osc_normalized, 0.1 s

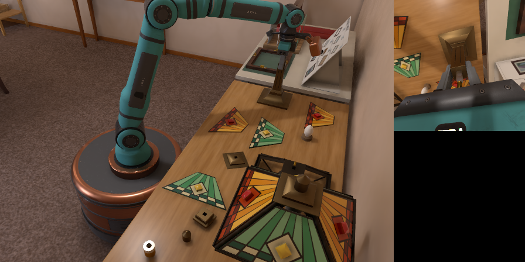R 485 599 188, 1 0 -100, -32 95 0, 31. Base. Camera 1061 -620 809, -53 58 -62, 74 68 1

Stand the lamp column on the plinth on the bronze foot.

[0.000, 0.000, -0.003, 0.000, 0.000, 0.000, 0.14, 0.000, 0.000, 0.000]
